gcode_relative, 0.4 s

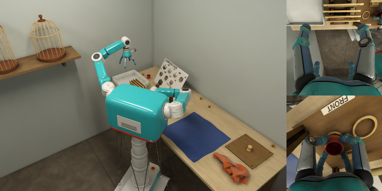R 354 30 53, 1 0 -100, 98 -18 1, 37, tips 0 -25 123, 25 0 123, 0 25 123, -26 0 123. L 471 351 413, 0 0 -100, 24 -97 0, 126, tips 0 73 123, 73 0 123, 0 -73 123, -73 0 123. Base. Camera -1057 -614 1353, 71 38 -59, 45 -89 -2

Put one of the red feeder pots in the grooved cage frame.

T1 G91 G1 X0.2 Y0.1 Z-6.4 A0.0 B0.0 C0.0 S22.3
